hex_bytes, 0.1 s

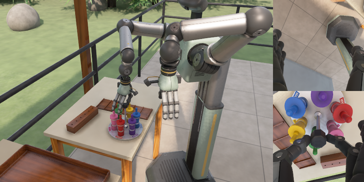R -59 783 1189, -2 100 1, -64 -1 -77, 25, tips 0 -23 145, 23 78 145, 0 20 146, -23 82 144. L 127 537 816, 0 100 0, -18 0 98, 126, tips 0 76 145, 23 -74 147, 0 -74 147, -23 -74 147. Base. Camera 974, 1 50 87, 100 -1 0

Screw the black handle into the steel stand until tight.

8027FA80080B7FF802E9F800800800800800800800800800800800800800800800800800800000800800800800800800800800800800800800800800800
